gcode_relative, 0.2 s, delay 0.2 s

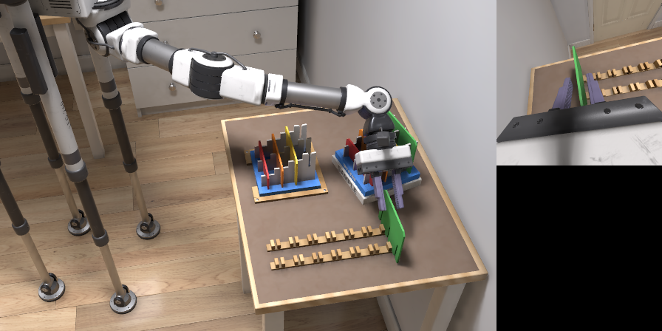R 957 -355 902, 24 -76 -61, -95 -30 0, 28. Base. Camera 813 -1211 1881, -13 68 -72, 99 16 -3

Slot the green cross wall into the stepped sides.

G91 G1 X0.0 Y0.0 Z0.0 A0.0 B0.0 C0.0 S0.0
